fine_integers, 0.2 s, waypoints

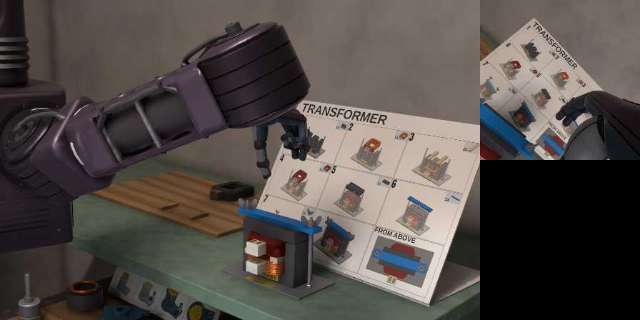R 424 -136 219, 24 2 -97, 94 23 24, 60, tips 13 3 104, 20 75 105, 5 76 105, -8 34 55, -18 33 50. Base. Camera -156 -1007 454, 49 84 -22, 87 -50 1
42430,-13618,21928,18328,23130,2487,5963,1262,323,10442,1968,7537,10534,540,7555,10537,-815,3351,5545,-1791,3287,4981,0,0,0

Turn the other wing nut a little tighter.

41945,-13657,22214,18222,23002,2650,6014,1334,303,10481,1959,7504,10520,544,7549,10541,-814,3366,5536,-1774,3288,4987,-2,-15,-1
